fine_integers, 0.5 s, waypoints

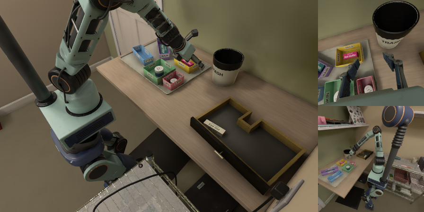R 570 -111 117, 59 -1 -80, -1 -100 0, 86. Base. Camera -81 -650 712, 41 54 -73, 75 -65 -7
57033,-11083,11689,29810,-130,9802,8562,0,0,0

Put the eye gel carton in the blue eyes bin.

47009,-27015,11430,29996,726,9689,9462,-3,-12,2
